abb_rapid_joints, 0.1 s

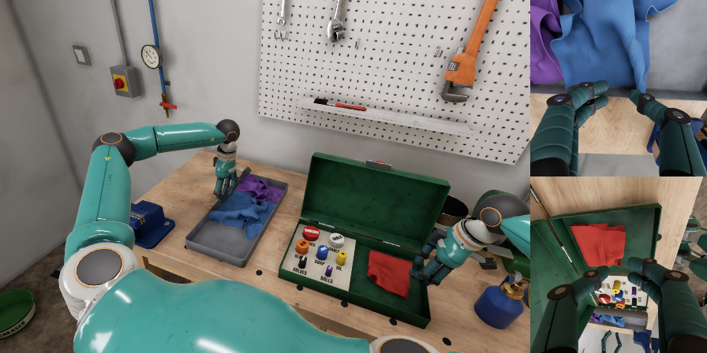R joints 89 114 -57 125 116 -71 -138, 401 -332 140, 21 24 -95, -97 14 -18, 23, tips 0 -21 145, 12 19 147, -12 20 147. L joints 114 65 -85 86 -79 90 -139, 560 242 89, 0 7 -100, -100 7 0, 26, tips 0 22 146, 12 -21 147, -12 -21 147. Torso joints 426. Base. Camera -130 -84 665, 81 22 -55, 29 -95 5
T_ROB_R: MoveAbsJ [88.9,114.4,-57.2,124.9,116.3,-70.7,-137.8], vmax, fine, tool0;
T_ROB_R: g_MoveTo 23.4;
T_ROB_R: Set_thumb [0.0,-20.9,145.4];
T_ROB_R: Set_index [11.5,19.4,146.7];
T_ROB_R: Set_middle [-11.5,19.7,146.7];
T_ROB_L: MoveAbsJ [114.2,65.3,-84.8,86.3,-79.3,90.0,-139.1], vmax, fine, tool0;
T_ROB_L: g_MoveTo 26.4;
T_ROB_L: Set_thumb [0.0,22.4,145.5];
T_ROB_L: Set_index [11.5,-21.2,146.7];
T_ROB_L: Set_middle [-11.5,-21.2,146.8];
Set_torso [425.9];
Set_base [0.0,0.0,0.0];

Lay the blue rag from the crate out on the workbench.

T_ROB_R: g_MoveTo 23.2;
T_ROB_R: Set_thumb [0.0,-20.5,145.4];
T_ROB_R: Set_index [11.5,19.2,146.5];
T_ROB_R: Set_middle [-11.5,18.9,146.5];
T_ROB_L: MoveAbsJ [112.1,65.7,-84.9,86.9,-79.7,87.8,-139.4], vmax, fine, tool0;
T_ROB_L: g_MoveTo 26.7;
T_ROB_L: Set_thumb [0.0,21.9,145.5];
T_ROB_L: Set_index [11.5,-20.7,146.6];
T_ROB_L: Set_middle [-11.5,-20.6,146.8];
